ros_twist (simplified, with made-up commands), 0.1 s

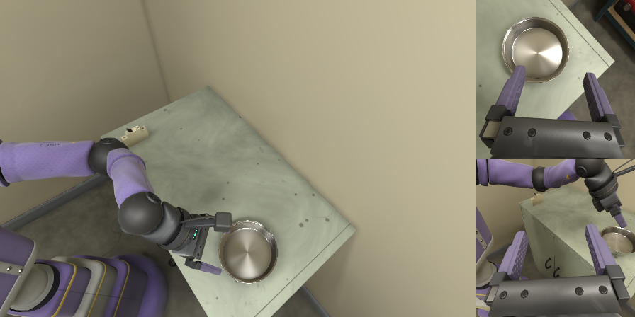R 340 -107 284, -9 99 -7, 99 10 13, 68. L 516 108 174, 67 -5 -74, -8 -100 0, 68. Camera 547 8 664, -3 54 -84, 99 12 4

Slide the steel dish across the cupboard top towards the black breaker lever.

finished: true
